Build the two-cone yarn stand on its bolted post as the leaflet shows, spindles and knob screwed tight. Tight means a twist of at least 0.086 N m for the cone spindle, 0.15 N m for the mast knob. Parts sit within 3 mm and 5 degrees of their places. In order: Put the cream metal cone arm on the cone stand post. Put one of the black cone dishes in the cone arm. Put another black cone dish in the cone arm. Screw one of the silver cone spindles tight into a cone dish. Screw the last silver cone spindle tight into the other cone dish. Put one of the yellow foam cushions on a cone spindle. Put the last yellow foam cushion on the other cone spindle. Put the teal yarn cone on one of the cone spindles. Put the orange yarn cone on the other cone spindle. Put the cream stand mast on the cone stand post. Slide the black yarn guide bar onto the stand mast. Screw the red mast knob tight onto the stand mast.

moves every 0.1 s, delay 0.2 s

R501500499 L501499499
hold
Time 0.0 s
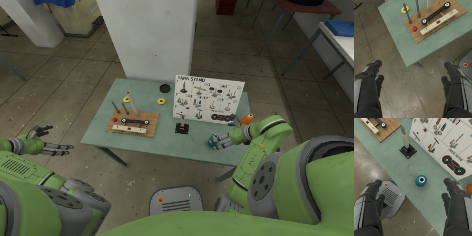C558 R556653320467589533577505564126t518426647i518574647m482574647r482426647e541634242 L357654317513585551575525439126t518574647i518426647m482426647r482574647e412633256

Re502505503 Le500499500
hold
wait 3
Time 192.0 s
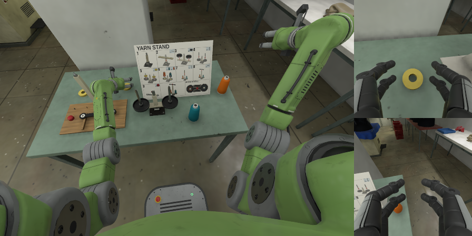C558 R599578392509553584599500489034t519476646i518526646m482525647r482475647e568600291 L418652414504557582600500495076t519546647i518455647m482454647r482546646e435618288

L500507502
L500503501
hold
hold
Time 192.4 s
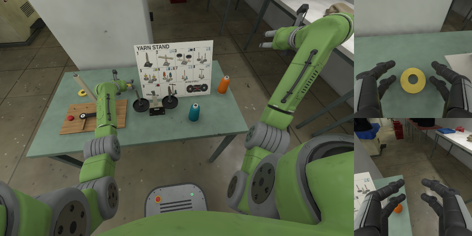C558 R599578392509553584599500489034t519476646i518526646m482525647r482475647e568600290 L418658417504557582600500495076t519546647i518455647m482454647r482546646e435618291

hold
Lt500495500i500505500m500505500r500494500
Lt500489500i500511500m500511500r500489500
Lt500488500i500512500m500512500r500488500
Lt500497500i500506500m500506500r500494500
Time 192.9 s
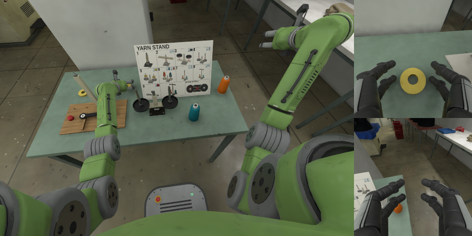C558 R599578392509553584599500489034t519476646i518526646m482525647r482475647e568600290 L418658417504557582600500495066t519541647i518459647m482459647r482541646e435618291

Lt500489498i500517497m500517497r500483497
Lt500482496i500526493m500527493r500472493
Lt500483495i500523493m500527492
Lt500507501i500489502m500502500r500498500
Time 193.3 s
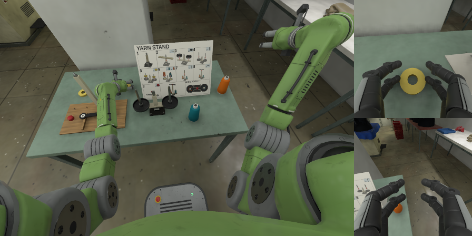C558 R599578392509553584599500489034t519476646i518526646m482525647r482475647e568599290 L418658417504557582600500495041t519530646i518473645m482465647r482535646e435618291

Lt500513503i500480505
Lm500503500
hold
Lm500505500r500496500
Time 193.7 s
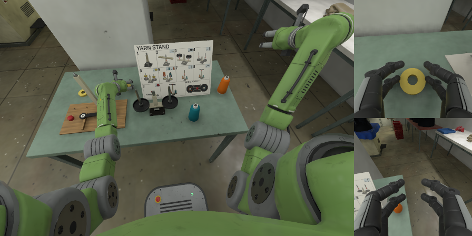C558 R599578392509553584599500489034t519476646i518526646m482525647r482475647e568599290 L418658417504557582600500495044t519531646i518471646m482464647r482536647e435618291

Lr500495500
Lm500506500
Lr500494499
Lm500507499
Lr500493499
Lr500493499
Lm500508498r500492499
hold
L500495499r500491499
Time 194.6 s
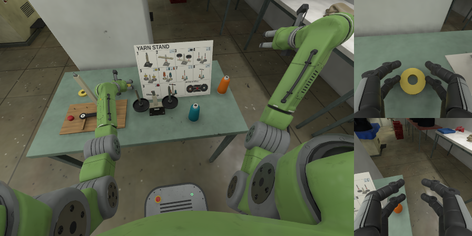C558 R599578392509553584599500489034t519476646i518526646m482525647r482475647e568600290 L418658417504557582600500495050t519532646i518467646m482465647r482536647e435618291

L500487499m500509499
L501477498500501500500r500490499
L502468495500502500500
L505458491500503500500m500510499r500489499
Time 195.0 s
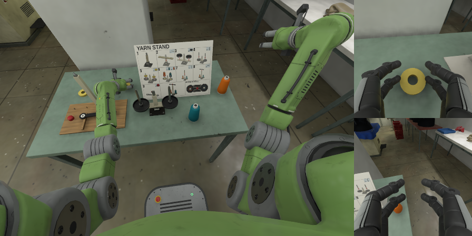C558 R599578392509553584599500489034t519476646i518526646m482525647r482475647e568599290 L418655417504557582600500495050t519532646i518467646m482465646r482535647e435617291

L510453484500506500500
L515452478500509500500r500489498
L518455473500512500500m500511499
L521459469500514499500
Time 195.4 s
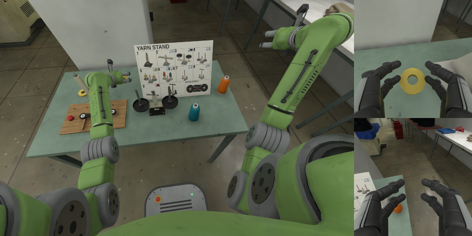C558 R599578392509553584599500489034t519476646i518526646m482525647r482475647e568599290 L421637412510557582599500488050t519532646i518467646m482465647r482535647e435615288

L524463465499515499500m500512498r500488497
L525467463499516500500m500513498r500488498
L526470463500516500500r500488498
Re500499501 L527474462500517499500e501498488
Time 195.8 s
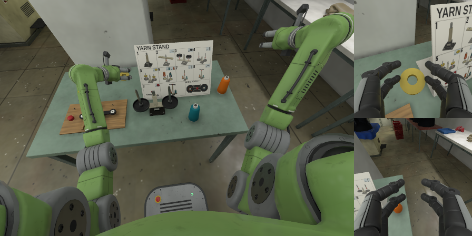C558 R599578392509553584599500489034t519476646i518526646m482525647r482475647e568599291 L431620398525557578595500469050t519532646i518467646m482465647r482534647e436613281

L527477461499518499500m500514497e501497488
L526481462499517499500e501496489
L525485464499516500500m500515497r500487497
L522493469499514500500
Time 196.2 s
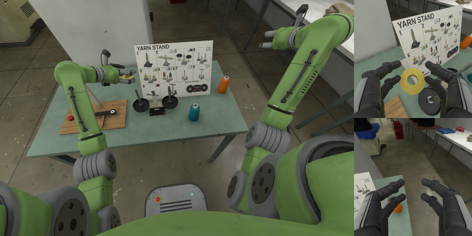C558 R599579392509553584599500489034t519476646i518526646m482525647r482475647e568600290 L443609381543557570585501447050t519532646i518467646m482465647r482535647e437612274

L517501475499512499500r500486497
L511507483499508499500m500515497
L506511491
L502510496500502500500r500485497
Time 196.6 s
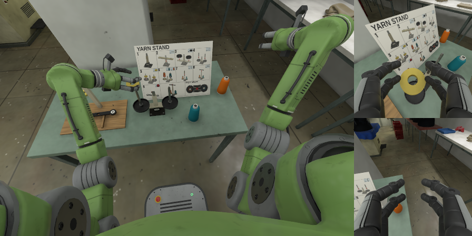C558 R599579392509553584599500489034t519476646i518526646m482525647r482475647e568600290 L451608369555557561574501433050t519532646i518467646m482465647r482535647e438612269

L500505499
Lm500516496
Lr500484497
hold
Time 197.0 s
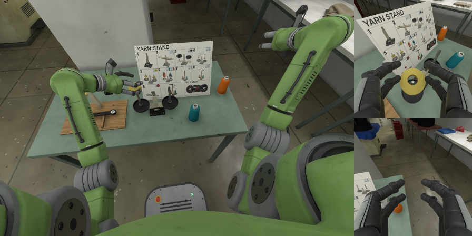C558 R599579392509553584599500489034t519476646i518526646m482525647r482475647e568600290 L452611368556557560573501432050t519532646i518467646m482465647r482535647e439614267

L500501499499500499500m500516497
L500503499498500499500m500517497r500483497
L499506500498500500500
L499509499
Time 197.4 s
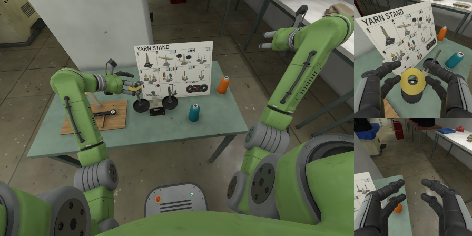C558 R599579392509553584599500489034t519476646i518526646m482525647r482475647e568600290 L453612368556558559573499431050t519532646i518467646m482466646r482535647e439614267

L500514499r500482497
L500520499
L500525499m500518497
L499529499
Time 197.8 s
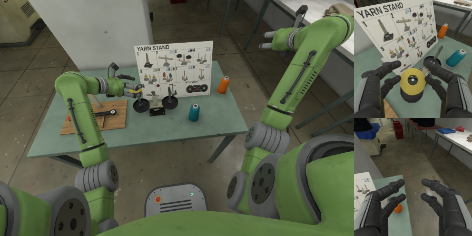C558 R599579392509553584599500489034t519476646i518526646m482525647r482475647e568600290 L453618368556559558573498431050t519532646i518467646m482466646r482535647e439616266

L499530499r500481496
L500530499
L500527498m500519496
L500523498
